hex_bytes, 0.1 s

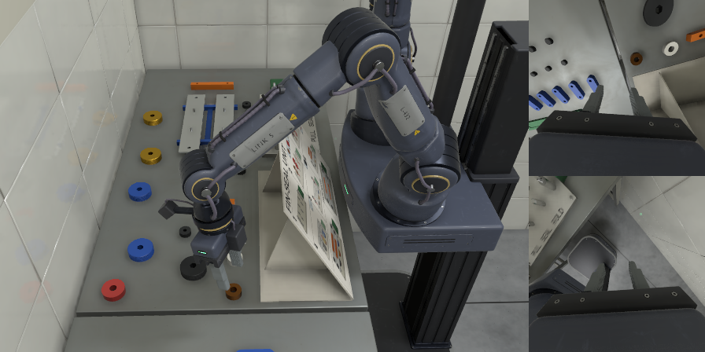R 330 715 1425, -1 100 1, 62 0 79, 43. L -60 757 609, 16 98 -7, 38 0 92, 48. Base. Camera 1759, 0 65 76, 100 0 0

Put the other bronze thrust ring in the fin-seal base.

7FB8057FC80280480B9BD86B8938CB80E7E084C907800800800
